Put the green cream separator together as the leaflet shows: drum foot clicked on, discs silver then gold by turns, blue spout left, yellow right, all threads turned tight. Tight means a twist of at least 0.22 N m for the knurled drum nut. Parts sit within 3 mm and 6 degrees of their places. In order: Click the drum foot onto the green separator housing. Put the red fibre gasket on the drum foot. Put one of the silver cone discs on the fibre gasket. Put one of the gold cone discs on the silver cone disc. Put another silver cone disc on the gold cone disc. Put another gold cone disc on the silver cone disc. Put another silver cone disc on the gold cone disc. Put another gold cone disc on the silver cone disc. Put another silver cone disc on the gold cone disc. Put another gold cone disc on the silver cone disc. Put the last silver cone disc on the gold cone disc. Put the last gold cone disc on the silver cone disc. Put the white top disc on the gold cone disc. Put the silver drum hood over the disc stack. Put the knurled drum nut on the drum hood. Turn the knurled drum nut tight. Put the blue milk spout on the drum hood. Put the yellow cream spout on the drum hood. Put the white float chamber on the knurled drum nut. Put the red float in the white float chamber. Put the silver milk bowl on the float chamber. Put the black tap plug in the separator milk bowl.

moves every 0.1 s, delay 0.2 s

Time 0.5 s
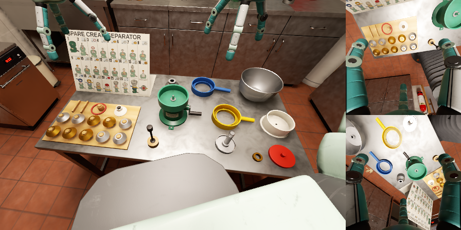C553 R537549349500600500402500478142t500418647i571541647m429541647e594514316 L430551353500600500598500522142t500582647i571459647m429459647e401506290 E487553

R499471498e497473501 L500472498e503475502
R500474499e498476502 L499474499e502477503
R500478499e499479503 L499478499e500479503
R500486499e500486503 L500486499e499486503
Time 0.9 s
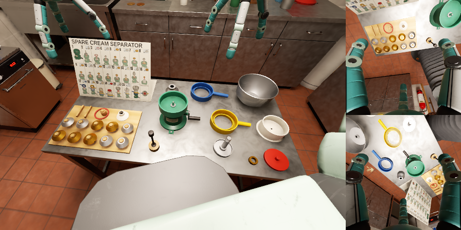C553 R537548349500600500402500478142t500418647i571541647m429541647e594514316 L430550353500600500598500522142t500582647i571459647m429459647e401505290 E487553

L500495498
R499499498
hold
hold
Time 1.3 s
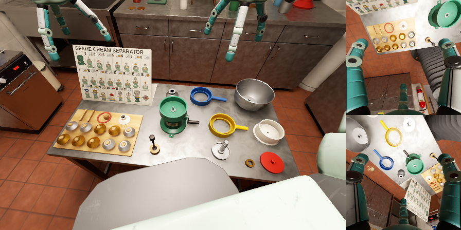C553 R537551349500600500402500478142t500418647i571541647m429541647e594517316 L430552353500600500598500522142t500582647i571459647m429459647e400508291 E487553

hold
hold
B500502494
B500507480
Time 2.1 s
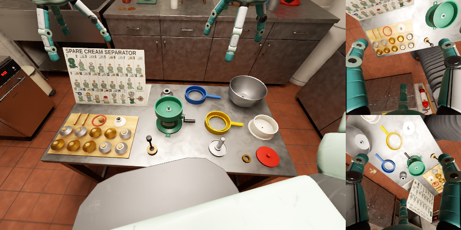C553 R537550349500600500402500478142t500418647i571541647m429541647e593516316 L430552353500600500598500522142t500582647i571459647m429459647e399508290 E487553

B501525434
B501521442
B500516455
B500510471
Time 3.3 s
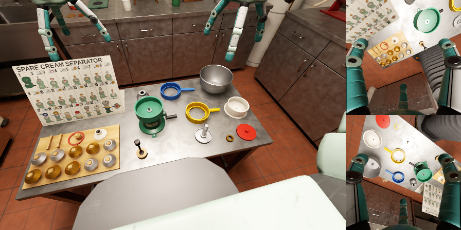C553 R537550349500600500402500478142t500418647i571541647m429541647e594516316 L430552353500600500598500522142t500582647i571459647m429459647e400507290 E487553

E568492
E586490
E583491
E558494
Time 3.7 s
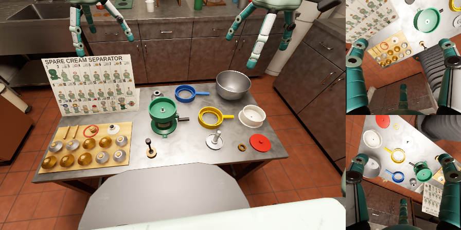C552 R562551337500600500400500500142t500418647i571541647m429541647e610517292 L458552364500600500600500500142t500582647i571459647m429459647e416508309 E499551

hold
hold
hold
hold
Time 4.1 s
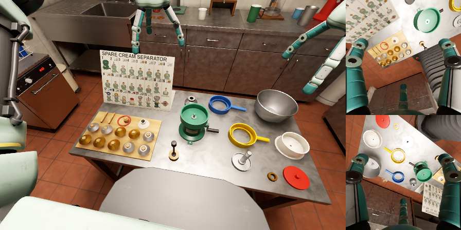C551 R581551322500600500402500520142t500418647i571541647m429541647e620517268 L485553369500600500598500481142t500582647i571459647m429459647e433508324 E511550

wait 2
R498509497500496500500t500503500i497498500m503498500 L493505497500499500500t500497500i497502500m503502500
R497520496500492500500t500512500i490494500m510494500 L486512496500498500500t500488500i490506500m510506500
R496537494500485500500i490494500m510494500 L475522494500496500500t500488500i490506500m510506500
R494549494500480500500t500510499i491495499m509495499 L467529492500494500500t500490500i491505500m509505500
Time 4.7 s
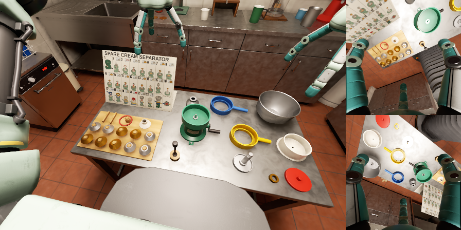C551 R581554321500600500401500516137t500423647i566538647m434538647e621519268 L484555368500600500598500481137t500577647i567462647m433462647e430509324 E511550

R494559492500476500500t500506500i491495500m509495500 L459536490500493500500t500494500i490505500m510505500
R493564491500474500500t500505500i490494500m510495500 L456540489500493499500t500495500i490505500m510505500
R493566491501474500500t500505500i490494500m510494500 L454542489500493499500t500495500i491506500m509506500
R493566491501474500500t500507500i490494500m510494500 L455541489500492500500t500494500i491506500m509506500
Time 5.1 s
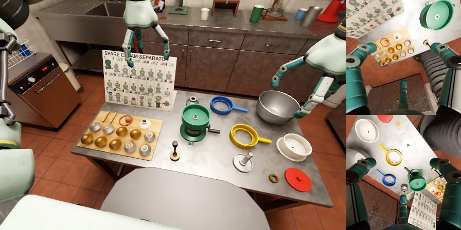C551 R580574318500600499401500488111t500434647i554531647m446531647e626532268 L471567366500600500599500489110t500565647i554469647m446469647e415517324 E511550

R494566491500474500500t500508500i490494500m510494500 L458539490500492500500t500493500i496502500m504502500
R494566490500473500500t500508500i490494500m510494500 L462535491500493500500t500492500i496502500m504502500
R495566491500473500500t500508500i490494500m510494500 L470528493500495500500t500491500
R494566491500474501500t500509500i489494500m510494500 L478519494500497500500t500496500i489507499m511507499
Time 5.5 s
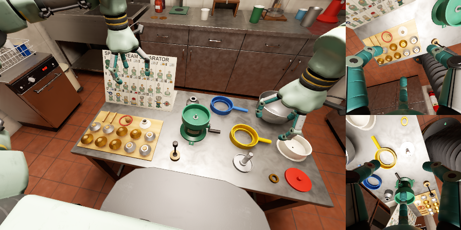C551 R578599316500600500410500456086t500444647i542524647m458524647e629545268 L456582363500600500600500499093t500557647i546473647m454473647e399527320 E511550

R495563491500475500500t500509500i489494500m511494500 L488509496t500501500i499501500m501501500
R495558491501477500500t500511500i490495500m510494500 Lt500499500
R496546493501481500500t500512500i495497500m505497500
R497533495500486500500t500512500i497498500m503498500
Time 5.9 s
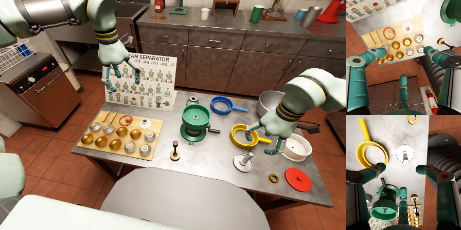C551 R576625313500600500431500428056t500457647i528516647m472516647e629557268 L450587362500600500600500501085t500553647i543475647m457475647e394530318 E511550

R498517497t500502499i498499499m502499499
R499506498500497500500t500507498i488493496m512493496
R500500499t500504500i499500500m501500500
Ri502501501
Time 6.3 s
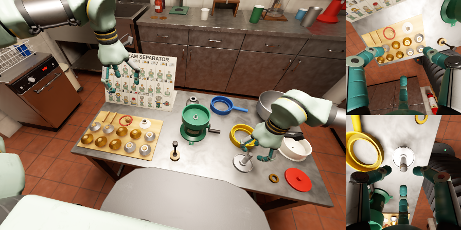C551 R575631312500600499438500422044t500465646i524514646m476514646e629561268 L450587362500600500600500501086t500552647i544475647m456475647e394530318 E511550

Ri504502501m496502501
Rt500502500i503501500m497501500
Ri502501500
R500498499t500501500
R500497498 L500498498
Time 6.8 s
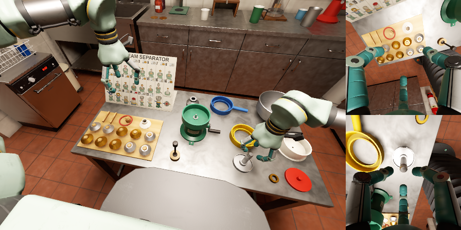C551 R575631312500600500438500422044t500470646i526515646m474515646e629561268 L450587362500600500600500501086t500552647i544475647m456475647e394530318 E511550

hold
hold
hold
R500508499
R501517500
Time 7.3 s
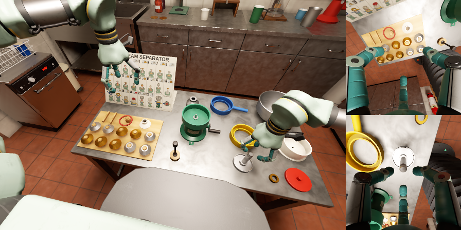C551 R575631312500600500438500422044t500470646i526515646m474515646e629561268 L450587362500600500600500501086t500552647i544475647m456475647e394530318 E511550

R501529499
R501535499
R500537499
R500533499
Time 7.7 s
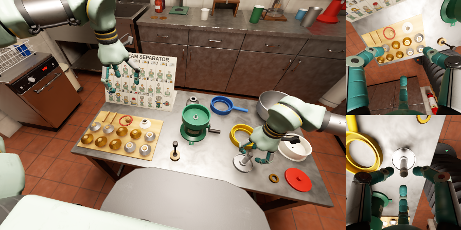C551 R575640312500600499438500422044t500470646i526515646m474515646e628566268 L450587362500600500600500501086t500552647i544475647m456475647e394530318 E511550

R500525499e497511502
R500517499
R500509499
hold
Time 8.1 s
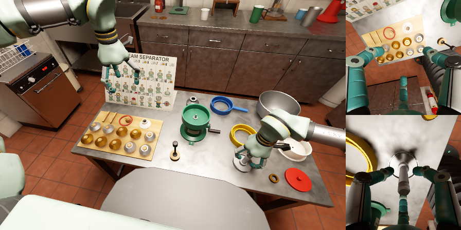C551 R576650312500600500438500422044t500470646i526515646m474515646e627571269 L450587362500600500600500501086t500552647i544475647m456475647e394530318 E511550

hold
hold
Rt500504500i497498500m503499500
Rt500512500i490495500m510495500
Rt500512500i490495500
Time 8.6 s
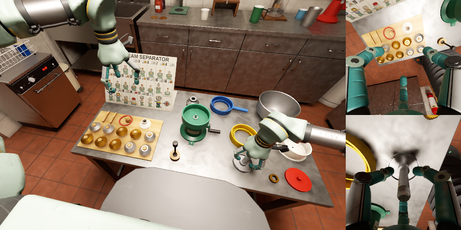C551 R576652312500600500438500422041t500472647i525514646m475514646e627572269 L450587362500600500600500501086t500552647i544475647m456475647e394530318 E511550

Rt500512500i490494500m510494500
Rt500505500i496497500
Rt500504500i496497500
Rt500502500i499499500m501500500
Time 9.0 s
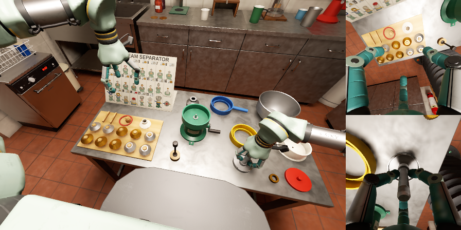C551 R576652312500600500438500422018t500484647i515509647m485509646e627572269 L450587362500600500600500501086t500552647i544475647m456475647e394530318 E511550

Rt500511495i488493493m511494494
Rt500519489i477487485m521488486
Rt500521487i475485482m524486483
Rt500519489i477485484m522486485
Ri476485483m523486484
Rt500519488i475484482m523486483
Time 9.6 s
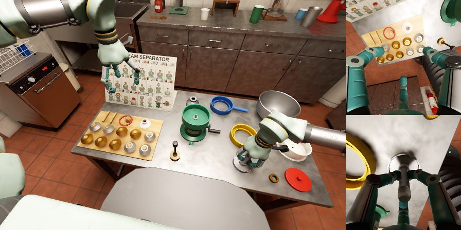C551 R576652312500600500438500422014t500486646i513509646m487508645e627572269 L450587362500600500600500501086t500552647i544475647m456475647e394530318 E511550

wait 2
Rt500521488i474484481m524485482
R499497499t500522487i473483479m526485481
R499490500
R498480501i473482479
R493467506
R486456510
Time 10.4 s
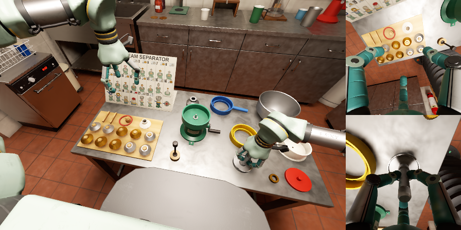C551 R575650312500600500438500422013t500486646i513509646m487508645e627570269 L450587362500600500600500501086t500552647i544475647m456475647e394530318 E511550

R477450518
R471448524
R465450529
R462453531
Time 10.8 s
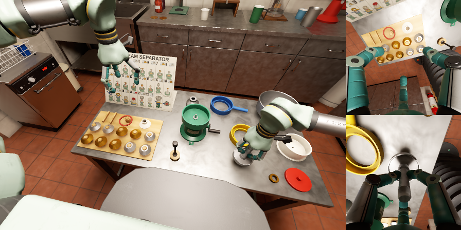C551 R570635317500600500438500422013t500486646i513508646m488508645e624563276 L450587362500600500600500501086t500552647i544475647m456475647e394530318 E511550

R460457532
R458460534
R456465536
R454471538
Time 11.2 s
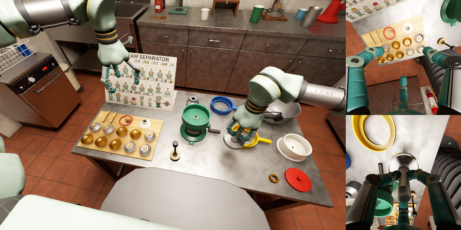C551 R557619328500600500438500422013t500486646i513508646m488508645e612554290 L450587362500600500600500501086t500552647i544475647m456475647e394530318 E511550

R452479540
R452487541
R454497539
R459506535
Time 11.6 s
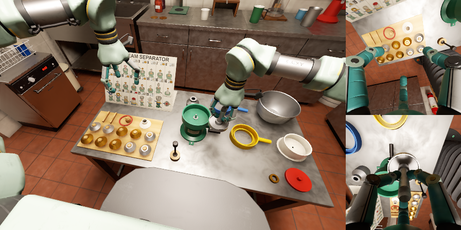C551 R540610343500600499438500422013t500486646i513508646m488508645e594549303 L450587362500600500600500501086t500552647i544475647m456475647e394530318 E511550

R468512526
R479512517
R490507508
hold
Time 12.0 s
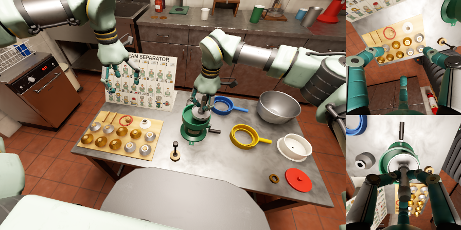C551 R526613355501600499438499422013t500486646i513508646m488508645e579551310 L450587361500600500600500501086t500552647i544475647m456475647e394530318 E511550

hold
R501499499501500501500
hold
hold
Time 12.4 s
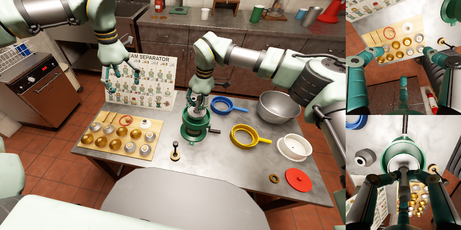C551 R524614357500600500438500422013t500486646i513508646m488508645e577552310 L450587361500600500600500501086t500552647i544475647m456475647e394530318 E511550

hold
R501500498
R502502498
R502504498
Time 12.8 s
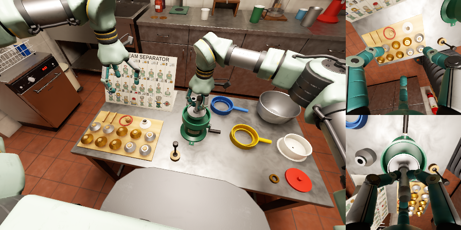C551 R524615357500600500438500422013t500486646i513508646m488508645e578552310 L450587361500600500600500501086t500552647i544475647m456475647e394530318 E511550

R502505498
R502505499
R501505499
R501505499
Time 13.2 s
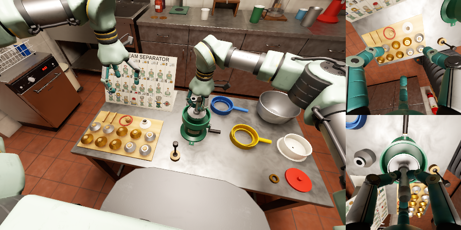C551 R525617357500600500438500422013t500486646i513508646m488508645e578554310 L450587361500600500600500501086t500552647i544475647m456475647e394530318 E511550

R501505498
R501505498
R501504498
R501504498
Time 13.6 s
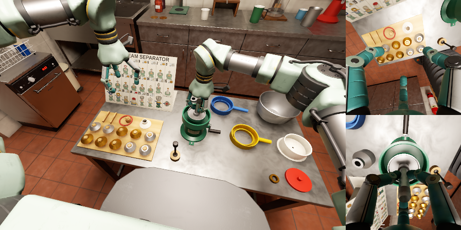C551 R525620357500600500438500422013t500486646i513508646m488508645e578555310 L450587361500600500600500501086t500552647i544475647m456475647e394530318 E511550

R501505498
R501505498
R501505499i473481478
R501505499
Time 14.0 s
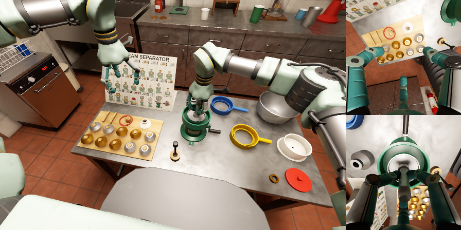C551 R525622357500600500438500422013t500486646i513508646m488508645e578557310 L450587361500600500600500501086t500552647i544475647m456475647e394530318 E511550

R500505499
R500505498
R501508498
R501510498
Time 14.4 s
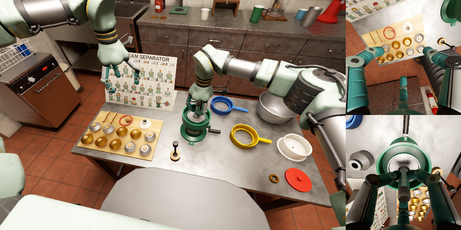C551 R525623358500600500438500422013t500486646i513508645m488507645e578558310 L450587362500600500600500501086t500552647i544475647m456475647e394530318 E511550

R501512498
R501514498t500524485i471483478m527484479
R501515498m528484479
R501515498t500524485i470482477m528483478
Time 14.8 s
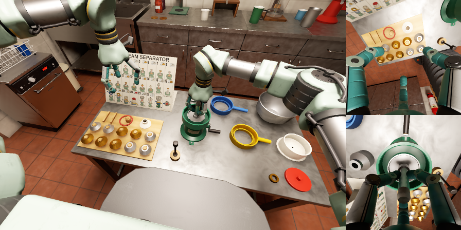C551 R525624358499600501438500422013t500487645i513508645m488507645e578558311 L450587362500600500600500501086t500552647i544475647m456475647e395530319 E511550

Rt500525484i469482476m529483477
R501499499i469481475m530482476
hold
hold
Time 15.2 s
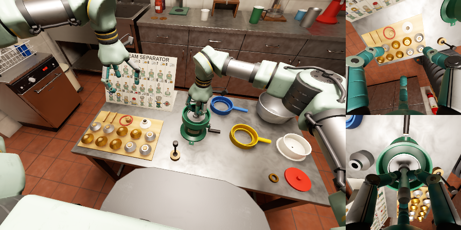C551 R525624359500600501438500422013t500487645i513508645m488508645e577558311 L450587362500600500600500501086t500552647i544475647m456475647e395531319 E511550

hold
R501500498501500500500
hold
R501498498t500526484i468481475
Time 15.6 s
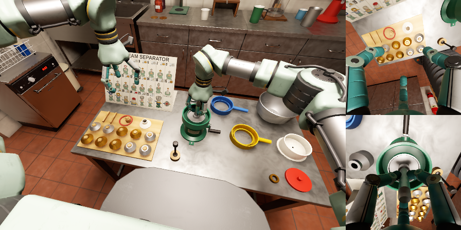C551 R525623358500600500438500422013t500487645i513508645m488508645e578558310 L450587362500600500600500501086t500552647i544475647m456475647e394530318 E511550

R501495498m530482475
R501494498
R501494498m530482476
R501494498500500500500
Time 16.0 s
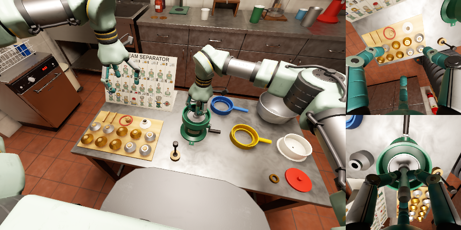C551 R525623357500600500438500422013t500487645i513508645m488508645e578557310 L450587361500600500600500501086t500552647i544475647m456475647e394530318 E511550

Rt500525484i469482476m529483477
Rt500524485i470482477
Ri471482477m528483478
R501498498
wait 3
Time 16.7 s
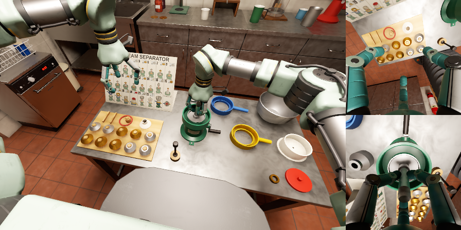C551 R525623357500600500438500422013t500487646i513508646m488508645e578557310 L450587361500600500600500501086t500552647i544475647m456475647e394530318 E511550

hold
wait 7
R501496498500499500500t500519489i476485483m523486483 L498508500500494500500
R501495498500498500500t500508496i490494495m510494495 L495519502500488500500
R501495498500497500500t500499500i501500500m500501500 L491535505500478500500
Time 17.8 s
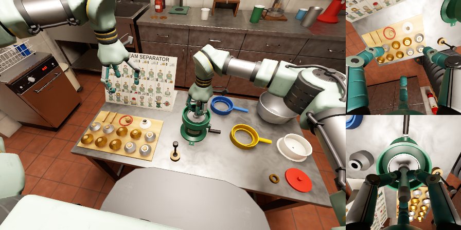C551 R525623357500600500438500421014t500486646i513508646m487508645e578557310 L450588362500600500600500505086t500552647i544475647m456475647e394531318 E511550

R501493498500497500500t500498500i502501500m499501500 L488546507500471500500
R501486498t500498499i502501499m498501499 L485555509500465500500
R501477498t500497499i503502499m497502499 L483560509500463500500
R504464497t500487500i510505500m490506500 L482562510501461500500
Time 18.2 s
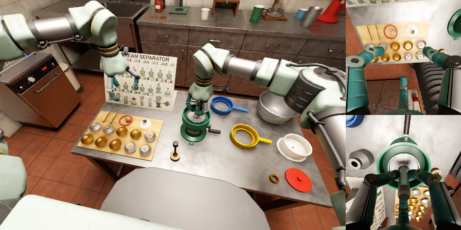C551 R525621357500600500441500420019t500483646i515510646m485509646e578556310 L446603364501600500594500535086t500552647i544475647m456475647e392540319 E511550

R510453496t500483501i514507501m485508501 L482563510501461500500
R523448491t500486501 L482562510501461500500
R536450486m493504501 L483562510500461500500
R548458482 L484559510500463500500
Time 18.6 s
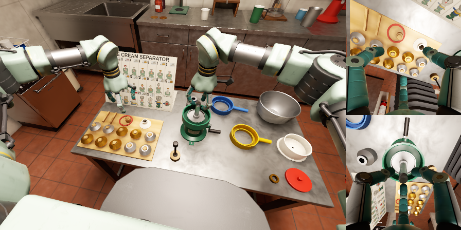C551 R528607356500600500441500419048t500467646i527516646m472516646e581546309 L439626369501600500566500575086t500552647i544475647m456475647e390555319 E511550

R555466480500501500500 L486555509500466500500
R560474478 L488543507501473500500
R561479477500501500500 L492530504501480500500
R562484477499501500500 L496515502501489500500
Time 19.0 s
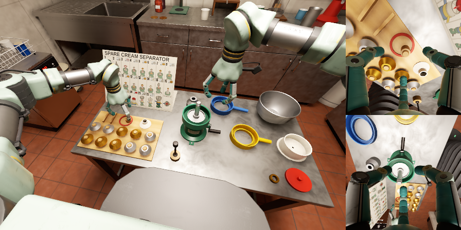C551 R546594349500600501440501420053t500465647i530517646m470518647e597537299 L433647373501600499529501596086t500552647i544475647m456475647e392567319 E511550

R562487477499501500500
R563490477499501500500
R563492477500502500500
R561495478
